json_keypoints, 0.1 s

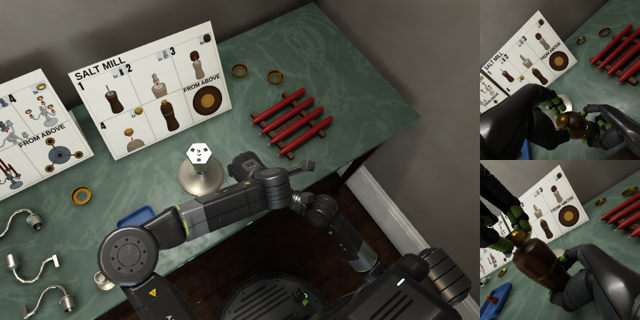R 436 -54 61, 32 88 -34, 94 -34 0, 38, tips 15 20 124, 25 72 125, 6 74 126, -10 43 56, -22 42 51. L 436 -54 177, 0 -1 -100, -100 5 0, 30, tips 15 -24 124, 24 -69 126, 6 -69 126, -10 -40 64, -21 -38 58. Base. Camera 170 187 1055, 33 -25 -91, -50 -86 6
{"right": {"points": [397.8, -160.3, 102.2, 409.3, -44.3, 61.5, 463.5, -64.1, 61.3], "thumb": [15.0, 20.3, 124.2], "index": [24.6, 72.1, 125.4], "middle": [6.3, 73.9, 125.5], "ring": [-10.3, 43.1, 56.1], "little": [-22.2, 42.1, 51.0]}, "left": {"points": [436.5, -52.6, 297.5, 411.5, -52.5, 177.5, 461.4, -55.0, 177.5], "thumb": [15.2, -24.3, 124.2], "index": [24.1, -69.2, 125.6], "middle": [6.4, -69.2, 125.6], "ring": [-9.7, -39.6, 64.3], "little": [-21.1, -38.1, 58.2]}, "base": [0.0, 0.0, 0.000]}

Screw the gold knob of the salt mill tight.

{"right": {"points": [397.6, -161.0, 102.1, 416.0, -47.5, 61.6, 456.6, -62.3, 61.6], "thumb": [18.0, 55.3, 112.3], "index": [22.4, 53.3, 120.3], "middle": [5.9, 58.6, 121.0], "ring": [-10.6, 42.5, 55.6], "little": [-21.8, 42.1, 51.1]}, "left": {"points": [436.5, -53.9, 297.3, 414.2, -65.9, 177.3, 458.6, -42.3, 177.3], "thumb": [15.3, -24.4, 124.2], "index": [24.1, -68.9, 125.6], "middle": [6.4, -68.5, 125.5], "ring": [-9.7, -39.8, 65.2], "little": [-21.1, -38.5, 58.8]}, "base": [0.0, 0.1, 0.000]}
